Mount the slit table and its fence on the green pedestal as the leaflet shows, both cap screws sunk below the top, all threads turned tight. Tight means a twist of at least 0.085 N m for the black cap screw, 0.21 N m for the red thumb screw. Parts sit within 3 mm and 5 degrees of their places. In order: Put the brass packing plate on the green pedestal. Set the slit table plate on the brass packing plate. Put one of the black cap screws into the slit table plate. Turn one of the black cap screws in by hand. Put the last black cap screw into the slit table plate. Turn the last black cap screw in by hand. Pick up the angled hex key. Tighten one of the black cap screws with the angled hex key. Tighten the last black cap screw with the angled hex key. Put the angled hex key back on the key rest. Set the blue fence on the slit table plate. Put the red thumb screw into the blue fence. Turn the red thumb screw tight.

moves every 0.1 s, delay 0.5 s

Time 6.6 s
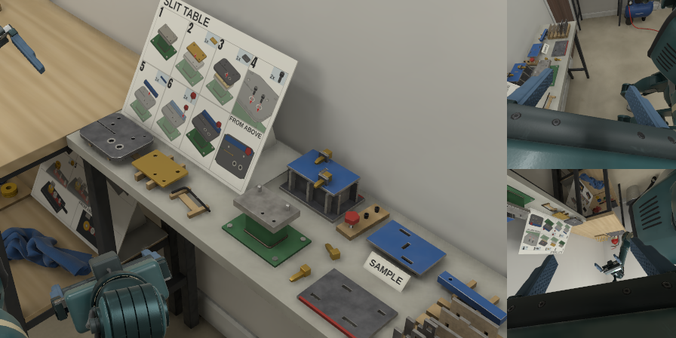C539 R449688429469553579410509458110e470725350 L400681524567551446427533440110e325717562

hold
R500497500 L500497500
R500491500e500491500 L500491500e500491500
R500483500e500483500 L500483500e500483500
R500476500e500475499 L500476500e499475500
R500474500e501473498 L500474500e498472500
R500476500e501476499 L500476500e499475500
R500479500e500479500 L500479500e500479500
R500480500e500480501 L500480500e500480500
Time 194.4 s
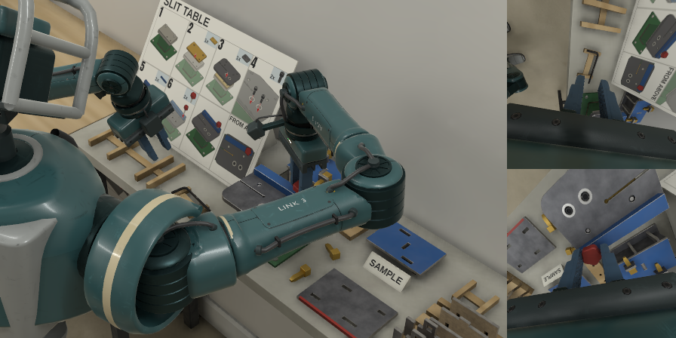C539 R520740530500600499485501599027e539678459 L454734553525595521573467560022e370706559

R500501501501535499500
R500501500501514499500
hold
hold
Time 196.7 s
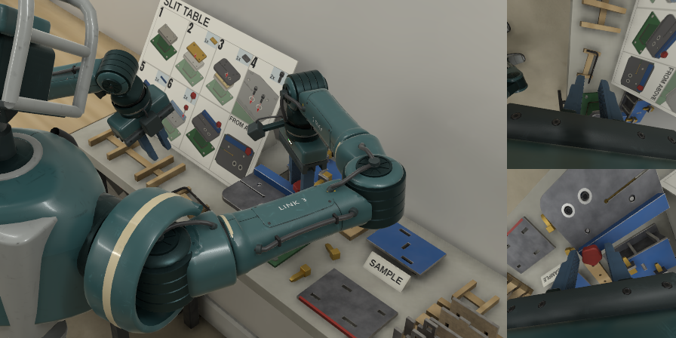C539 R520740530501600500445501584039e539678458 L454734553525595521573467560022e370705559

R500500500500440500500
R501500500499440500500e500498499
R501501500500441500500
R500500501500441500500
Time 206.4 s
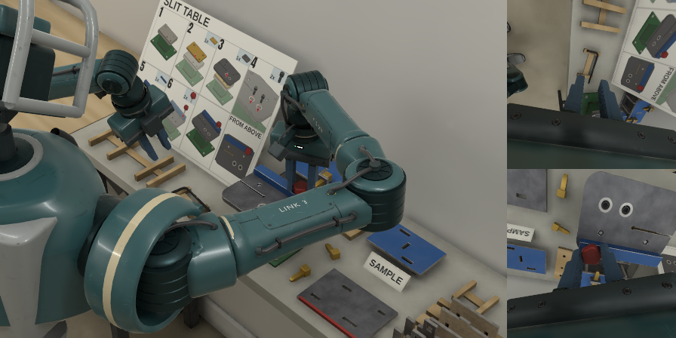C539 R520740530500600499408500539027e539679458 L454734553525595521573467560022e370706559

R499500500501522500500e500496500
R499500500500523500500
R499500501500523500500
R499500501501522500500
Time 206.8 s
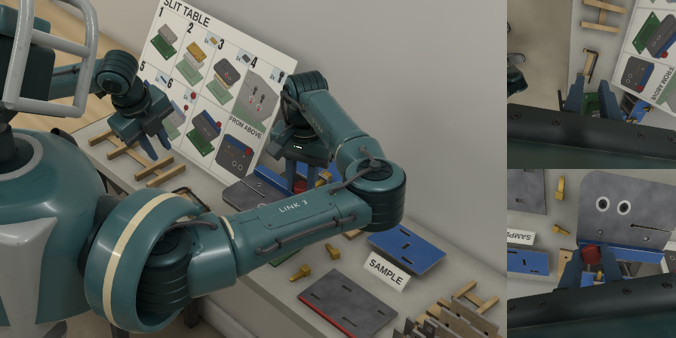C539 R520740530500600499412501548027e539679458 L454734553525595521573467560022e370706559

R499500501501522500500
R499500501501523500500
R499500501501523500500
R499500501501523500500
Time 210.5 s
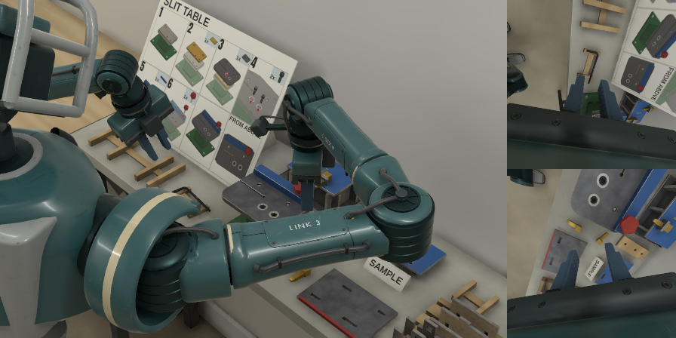C539 R522730507506599508517491598040e546676428 L454734553525595521573467560022e370706559

R504501472504516499500
R502501486502508500500
R501501495500503500500
hold
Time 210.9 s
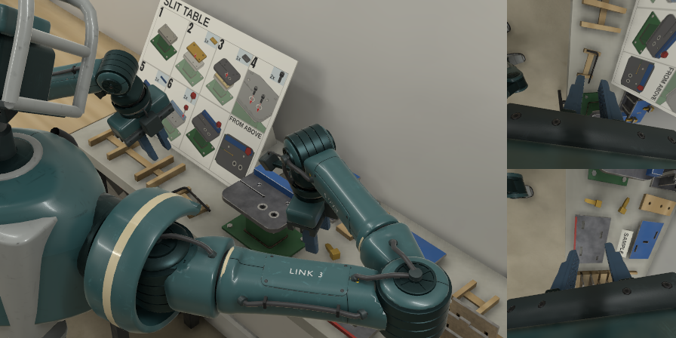C539 R525730481514597519551476582040e541679397 L454734553525595521573467560022e370706559

hold
hold
hold
hold
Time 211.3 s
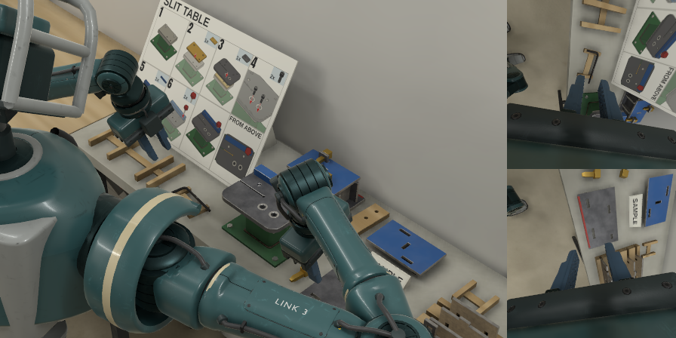C539 R526730471520596522566470569040e536681387 L454734553525595521573467560022e370706559

hold
hold
hold
hold
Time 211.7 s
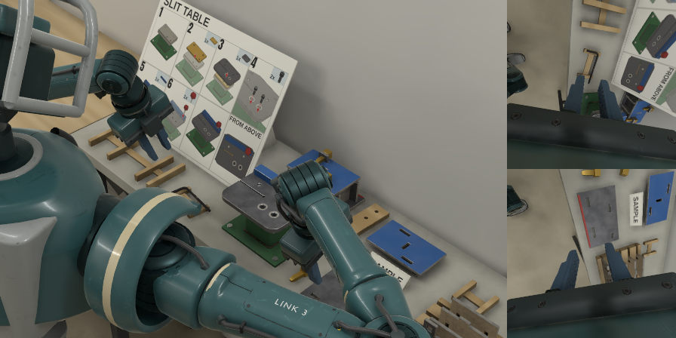C539 R526730471520596521566471569040e536681388 L454734553525595521573467560022e370706559

hold
hold
hold
hold
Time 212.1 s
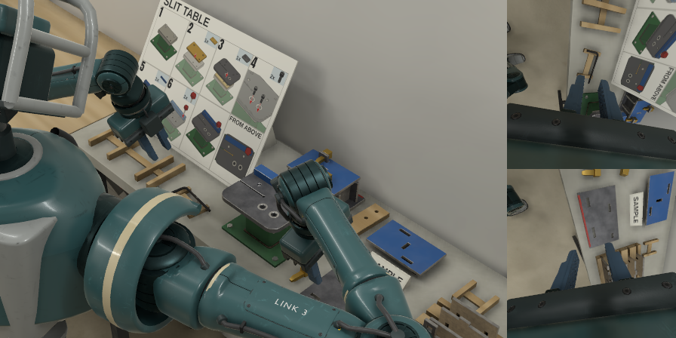C539 R526730471520596521566471569040e536681388 L454734553525595521573467560022e370706559

hold
hold
hold
hold
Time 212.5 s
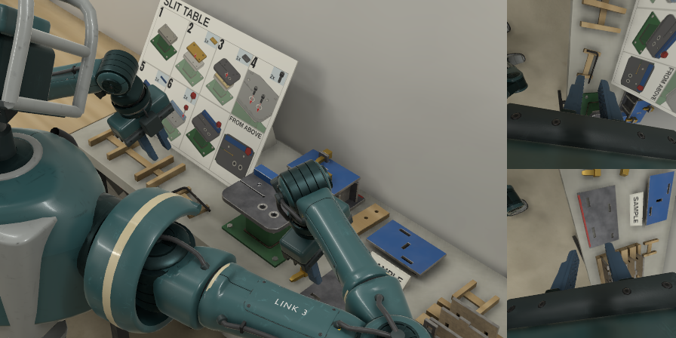C539 R526730471520596521566471569040e536681388 L454734553525595521573467560022e370706559

done
